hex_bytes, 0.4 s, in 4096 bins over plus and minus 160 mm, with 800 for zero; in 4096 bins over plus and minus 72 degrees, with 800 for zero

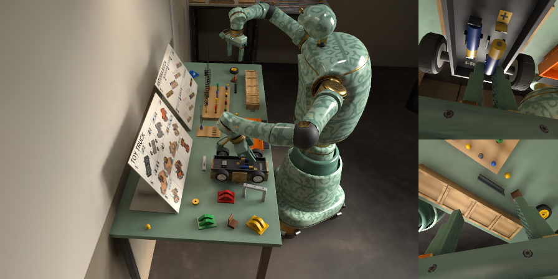R 136 795 1567, -1 100 1, -67 -1 74, 71. L 177 932 935, 51 86 -3, 6 0 100, 13. Base. Camera 1017, 0 66 75, 100 0 0

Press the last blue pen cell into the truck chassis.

8008008008008008005B68148098338008067FFFFF800800800
